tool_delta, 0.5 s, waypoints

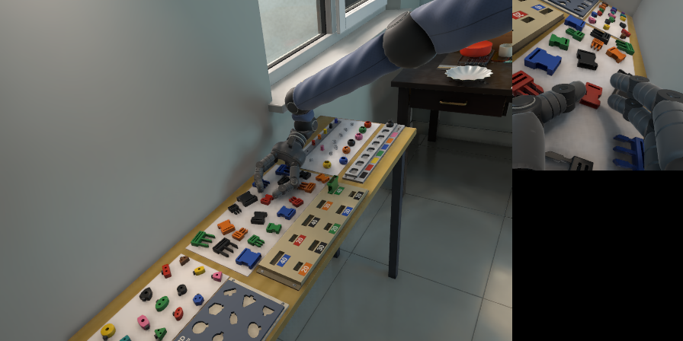R -63 656 943, -54 37 -75, -84 -32 44, 29, tips 0 -27 176, 15 25 178, -15 25 178. Base. Camera 691, -8 53 85, 99 16 0

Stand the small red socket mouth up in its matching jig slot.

R497498501499505506501t500500500i500500501m500500500 B500500500
